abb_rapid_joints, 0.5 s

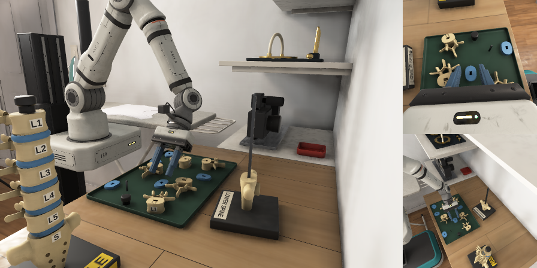R joints 1 31 122 -61 48 -39, 499 -152 870, -1 -65 -76, -100 2 0, 42. Torso joints 455. Camera 875 -694 1163, -41 87 -28, 90 43 1
MoveAbsJ [0.8,30.8,121.6,-61.5,48.1,-38.8], vmax, fine, tool0;
g_MoveTo 42.3;
Set_torso [454.7];

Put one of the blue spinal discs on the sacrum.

MoveAbsJ [0.8,34.4,121.5,-64.3,46.6,-34.6], vmax, fine, tool0;
g_MoveTo 39.3;
